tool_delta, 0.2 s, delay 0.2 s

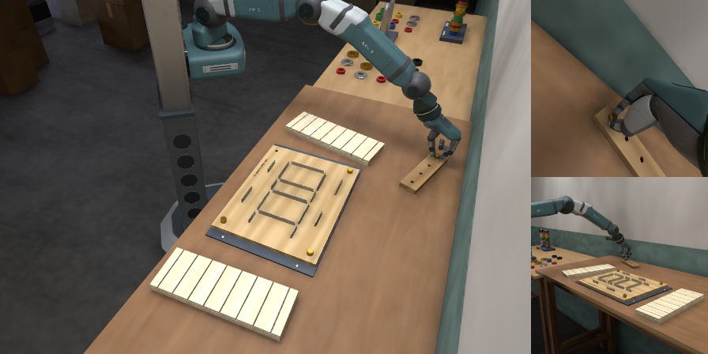R 518 736 929, 0 100 0, 89 -1 -47, 3, tips 15 33 124, 17 58 125, 6 44 67. Base. Camera 769, 0 66 75, 100 0 0

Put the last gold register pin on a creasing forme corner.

R500501468500500500497t502517494i502483493m500501496 B500500500
